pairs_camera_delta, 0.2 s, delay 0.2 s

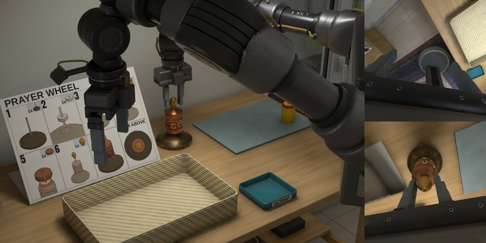R -28 -61 1920, 1 88 47, 90 -22 39, 36. L -129 36 1113, 1 88 47, 24 -45 86, 110. Base. Camera 982, -1 -88 -47

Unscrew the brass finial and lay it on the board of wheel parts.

R: position x=-1 y=+0 z=+0 rotation rx=+0.0 ry=+0.1 rz=+0.0 grip=-36 | L: position x=+0 y=+0 z=+0 | base forward=+0 left=+0 turn_left=+0.0
